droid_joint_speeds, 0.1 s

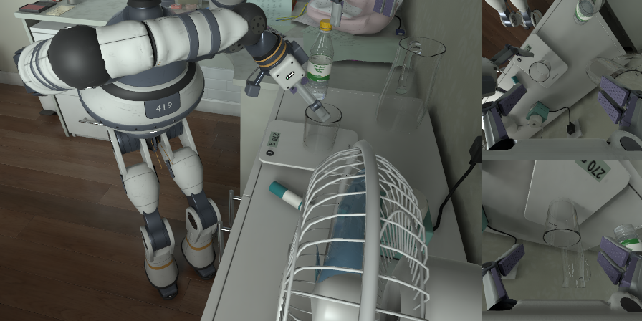R joints 138 -3 89 90 -81 -50 24, 359 238 942, 17 62 -77, -97 26 0, 120. L joints 170 -23 -77 85 39 -104 -63, 336 352 1087, 0 0 -100, 0 100 0, 120. Torso joints 373. Camera 848 -236 1348, -65 39 -65, 52 86 0

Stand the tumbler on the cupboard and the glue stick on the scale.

[-0.08, -0.06, -0.14, 0.03, -0.13, 0.15, 0.08, 0.00, 0.00, 0.01, 0.00, -0.01, 0.00, 0.00, 0.00, 0.00, 0.000]
